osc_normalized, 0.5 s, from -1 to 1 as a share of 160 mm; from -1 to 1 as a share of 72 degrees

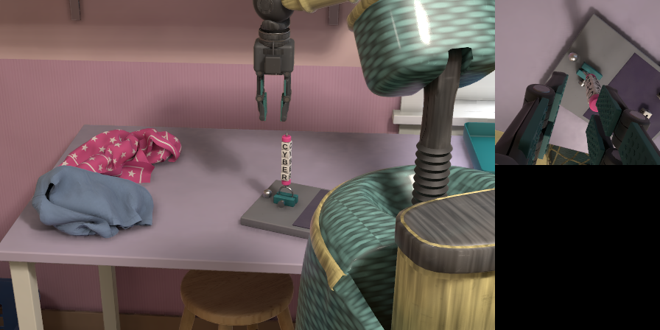R 759 -38 236, 0 0 -100, -38 -92 0, 30. Camera -774 502 870, 86 -27 -43, -30 -95 -1

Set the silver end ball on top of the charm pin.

[0.108, 0.109, -0.147, -0.003, 0.003, 0.278, 0.46]
